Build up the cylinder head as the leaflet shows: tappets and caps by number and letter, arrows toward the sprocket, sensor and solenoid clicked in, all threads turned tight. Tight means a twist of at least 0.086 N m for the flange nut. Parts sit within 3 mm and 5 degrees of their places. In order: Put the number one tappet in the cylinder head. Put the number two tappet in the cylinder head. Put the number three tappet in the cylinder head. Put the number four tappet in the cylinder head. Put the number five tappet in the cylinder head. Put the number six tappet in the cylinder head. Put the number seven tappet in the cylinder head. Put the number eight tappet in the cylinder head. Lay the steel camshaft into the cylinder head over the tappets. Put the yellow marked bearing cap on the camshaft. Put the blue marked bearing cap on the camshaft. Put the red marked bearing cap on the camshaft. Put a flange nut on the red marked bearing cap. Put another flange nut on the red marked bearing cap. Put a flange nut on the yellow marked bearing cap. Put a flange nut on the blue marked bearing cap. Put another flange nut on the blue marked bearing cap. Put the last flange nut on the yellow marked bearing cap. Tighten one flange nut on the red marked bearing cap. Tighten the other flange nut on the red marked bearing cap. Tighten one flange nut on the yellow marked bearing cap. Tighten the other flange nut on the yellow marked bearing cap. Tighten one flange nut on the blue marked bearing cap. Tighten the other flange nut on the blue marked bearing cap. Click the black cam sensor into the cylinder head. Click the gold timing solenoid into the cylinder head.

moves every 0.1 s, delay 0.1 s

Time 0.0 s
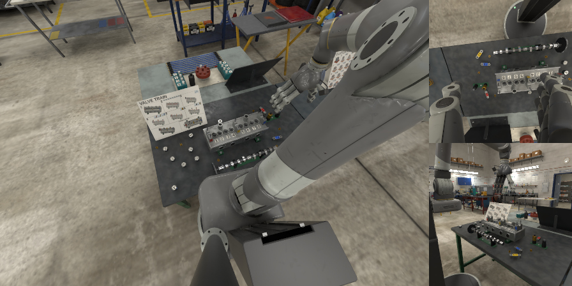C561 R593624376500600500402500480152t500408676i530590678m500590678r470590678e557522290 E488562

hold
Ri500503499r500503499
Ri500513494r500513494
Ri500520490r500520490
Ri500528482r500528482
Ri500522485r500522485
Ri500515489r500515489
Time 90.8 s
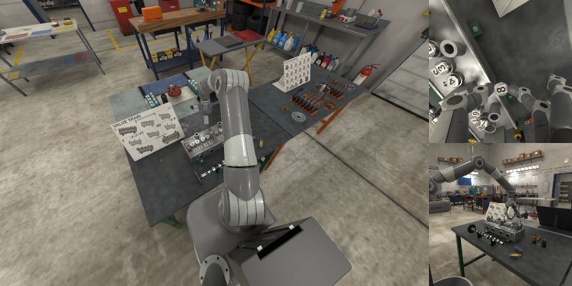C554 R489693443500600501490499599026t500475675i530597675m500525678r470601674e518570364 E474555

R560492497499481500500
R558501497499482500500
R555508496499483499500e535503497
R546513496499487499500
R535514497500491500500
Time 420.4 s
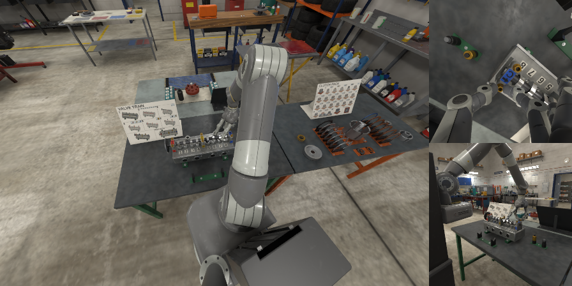C554 R528687417500600500427500432008t500483676i530615665m500514678r470614665e533548347 E474555

R499499500500555500500i500492505r500492505
R499499500500557500500i500492505r500492505e476500500
R500500500500557500500i500492505r500492505
R500500500500557500500i500492505r500492505
R500499500500557500500i500493503r500492504
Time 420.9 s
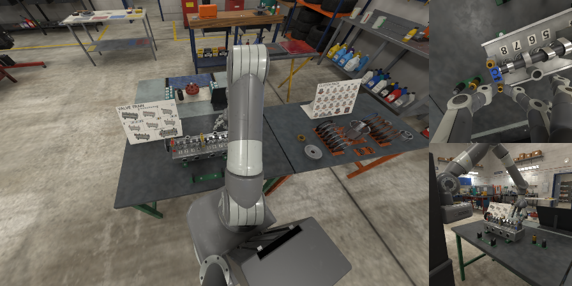C554 R528686417500600500405500531008t500483676i530602673m500514678r470603673e523547347 E474555

R500499501500557500500
R500500501500556500500
R500500500500556500500i500498501r500498501
R500499500500557500500
R501499500500557500500e473507501
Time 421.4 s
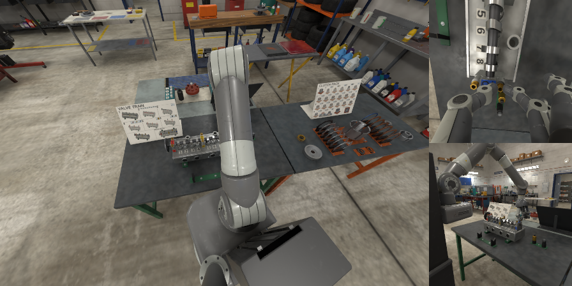C554 R528686417500600500485500599008t500483676i530596676m500514678r470596676e511549348 E474555

R501500500500557500500
R501500500500556500500
R501499500500556500500
R501500499500557500500
R501499499500557500500
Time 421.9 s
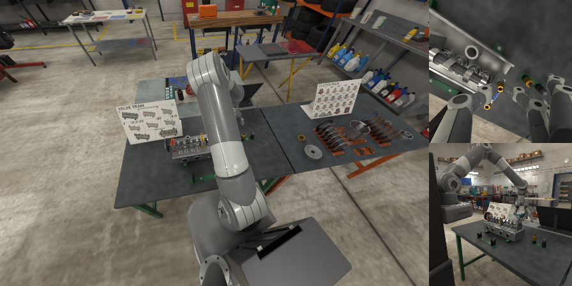C554 R528687417500600500582500557008t500483676i530595676m500514678r470595676e497554348 E474555

R501499499500556500500
R501500499500556500500
R500499499500557500500
R500499499499557500500e472522501
R500500499499557500500
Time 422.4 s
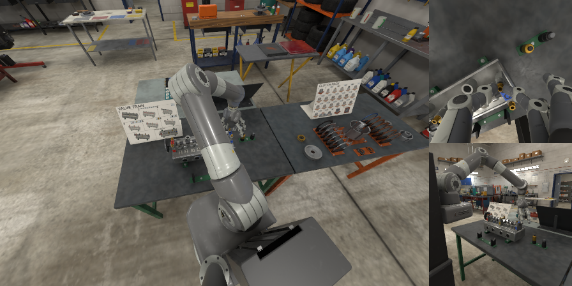C554 R528687417500600500588500452008t500483676i530595676m500514678r470595676e483562349 E474555

R500500499500557500500
R500499498500553500500t500506498m500492497
R500499499500533500500t500502499m500497499
R500500499500513500500t500499500m500501500
Rt500498500m500502500
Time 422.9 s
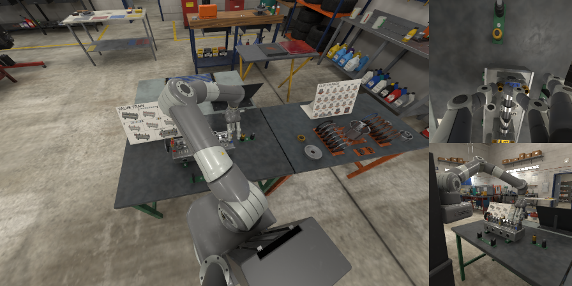C554 R528687417500600500521500402010t500482677i530595676m500515678r470595676e472574349 E474555

Rt500497500m500504500
Rt500496500m500505500
Rt500497499
Ri500505497m500502500r500505497
R500499500500496500500i500516491r500517491
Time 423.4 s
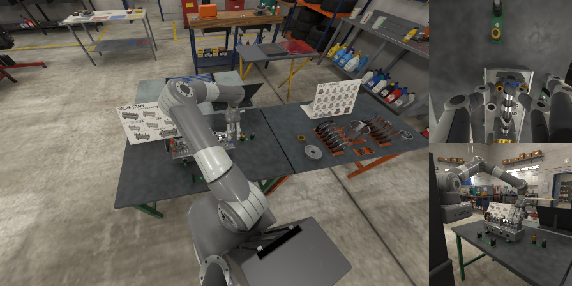C554 R528687417500600500521500402019t500478676i530595676m500520678r470595676e471574349 E474555

R500499500500476500500i500517491r500522486
R501499500500454500500i500516490r500518488
R501499501500444500500t500501500i500514490r500513490
R500499501500443500500i500512491r500509493
R500499500500443500500i500509493r500506495
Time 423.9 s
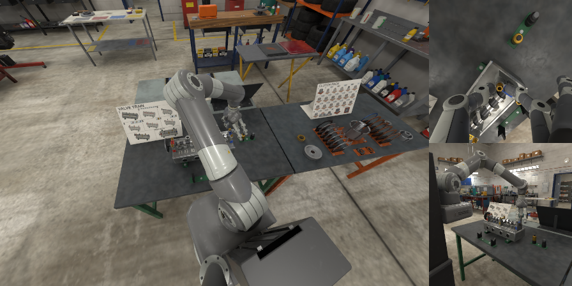C554 R528686417500600500579500439019t500477676i530618663m500520678r470620661e478566349 E474555

R500499500500443500500
R500500500501443500500r500502498
R500500500500443500500e523486499
R500500500500444500500
R499500501500444500500
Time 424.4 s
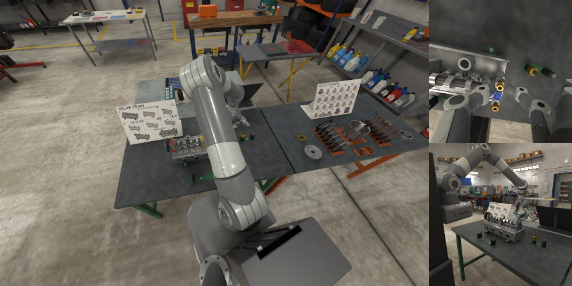C554 R528686417500600500590500544019t500478676i530624657m500520678r470624657e492556348 E474555

R500499500500443500500
R500499500500443500500
R500500500500444500500
R500500500500444500500
R500500500500443500500
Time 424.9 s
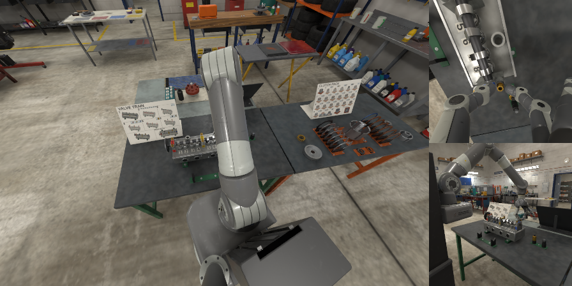C554 R528686418500600500501500600019t500478676i530624657m500520678r470625657e506550348 E474555

R500500500500443500500e519496500
R500500499500444500500
R499500499499444500500
R500500500500443500500
R500500500500443500500
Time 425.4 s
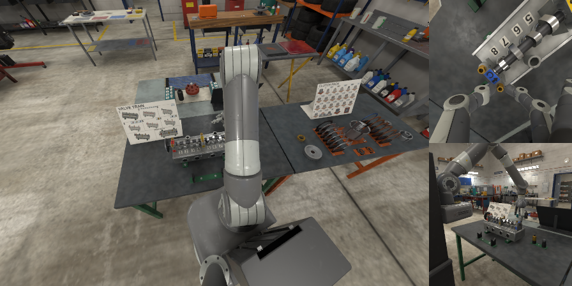C554 R528687417500600500411500545019t500478676i530624657m500520678r470625657e518548348 E474555

R500500499500444500500
R500500500500444500500t500504500m500496500
R500500500500444500500t500505500m500495500
R500501500500447500500t500505500m500495500
R500501499500466500500t500499500m500495500
